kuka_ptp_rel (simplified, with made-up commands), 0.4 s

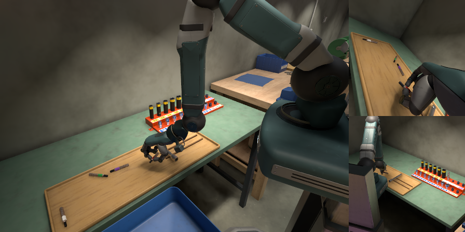R joints -15 48 134 -49 9, 492 137 62, 15 14 -98, 98 13 17, 0, tips 17 35 106, 19 56 108, 6 44 64. Torso joints 758. Base. Camera 147 557 554, 44 -75 -49, -87 -49 -3

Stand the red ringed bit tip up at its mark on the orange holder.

PTP_REL {A1 0.41, A2 3.31, A3 0.92, A4 -10.38, A5 13.23}
GRIP(0.0)
